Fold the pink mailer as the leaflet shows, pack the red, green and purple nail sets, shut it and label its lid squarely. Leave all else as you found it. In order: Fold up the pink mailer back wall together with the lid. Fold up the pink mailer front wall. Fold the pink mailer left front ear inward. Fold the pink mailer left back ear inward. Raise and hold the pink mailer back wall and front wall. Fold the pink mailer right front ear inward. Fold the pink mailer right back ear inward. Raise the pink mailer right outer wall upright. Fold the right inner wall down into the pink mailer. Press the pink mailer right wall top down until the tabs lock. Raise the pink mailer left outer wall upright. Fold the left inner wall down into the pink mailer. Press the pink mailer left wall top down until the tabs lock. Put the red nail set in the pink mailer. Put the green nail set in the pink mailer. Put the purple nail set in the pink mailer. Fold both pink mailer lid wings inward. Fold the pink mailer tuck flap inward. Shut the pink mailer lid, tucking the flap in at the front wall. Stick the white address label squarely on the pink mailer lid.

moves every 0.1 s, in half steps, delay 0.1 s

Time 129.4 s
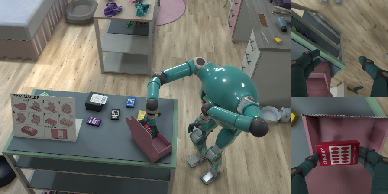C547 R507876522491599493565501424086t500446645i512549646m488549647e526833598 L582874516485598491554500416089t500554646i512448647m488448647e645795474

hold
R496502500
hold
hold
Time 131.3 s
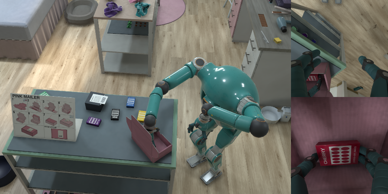C547 R504900516491599493560500420090t500444645i512551647m488551647e530844592 L582874516485598491554500416089t500554646i512448647m488448647e645795473

R503450502t500497500
R507410504m500505500
R511392512t500501500
R517400525
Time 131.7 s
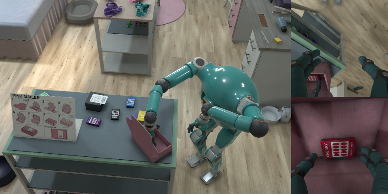C547 R505889516490599493560500420101t500439645i512558647m488557647e529839592 L582874516485598491554500416089t500554646i512448647m488448647e645795473

R527438550e466470557
R537474576499502502500
R545496593499504502500
R551498599
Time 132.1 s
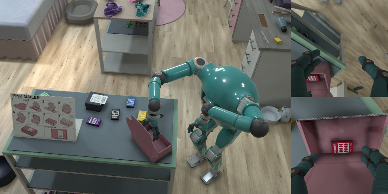C547 R510875526489599492560500420101t500440645i512559647m488558647e522832603 L582874516485598491554501416089t500554646i512448647m488448647e645795473

R552502602502504501500
R552502602502504501500
R552500602500504500500e483484591
R552500602500504500500e490470591
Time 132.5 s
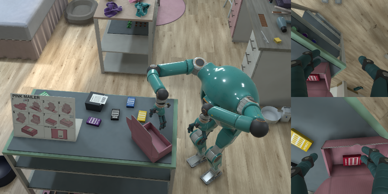C547 R522874547487599491557500418101t500440645i512559647m488558647e515835624 L582874516485598491554501416089t500554646i512448647m488448647e645795473

R553500603500504500500e495478589
R553500600
R551502599500504500500
R551502599500504500500
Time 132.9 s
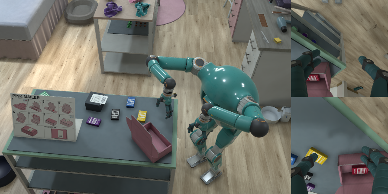C547 R533874569486599491556500417102t500440645i512559647m488558647e514830643 L582874516485598491554501416089t500554646i512448647m488448647e645795473

R538500571
R517500530
R502502504
hold
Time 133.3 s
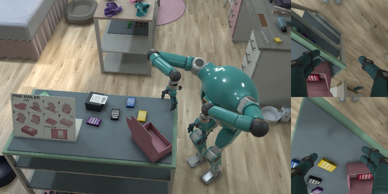C547 R540873584485598490554500416102t500440645i512559647m488558647e515828655 L582874516485598491554500416089t500554646i512448647m488448647e645795473

hold
B499498501
B496495502
B492490503
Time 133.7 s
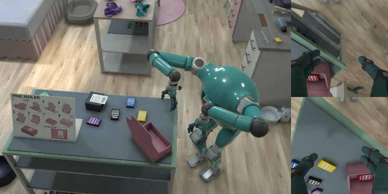C547 R540874584485599491554500416102t500440645i512559647m488558647e515828655 L582874516485598491554500416089t500554646i512448647m488448647e645795474

B489484504
B486479505
B483475506
B480472508
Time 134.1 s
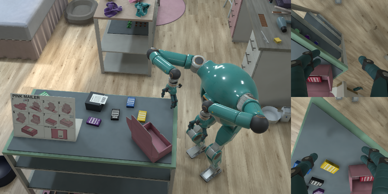C547 R541874590486599491555500417102t500440645i512559647m488558647e515828661 L583874523485598491555501416089t500554646i512448647m488448647e647795481

B478469509
B476466509
B475464509
B475463510
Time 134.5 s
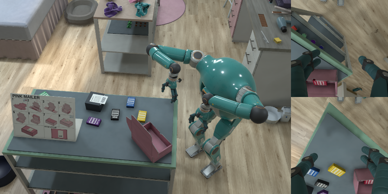C547 R542874604486599490557500418102t500440645i512559647m488558647e514828674 L586874538485598490557501418089t500554646i512448647m488448647e650795498

B474463510
B474464510
B475465509
B477466509
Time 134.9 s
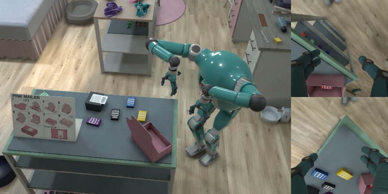C547 R542874621486599490560500420102t500440645i512559647m488558647e513828690 L588874556486598490559500420089t500554646i512448647m488448647e654795518

B479469509
B480472508
B482475506
B486479505
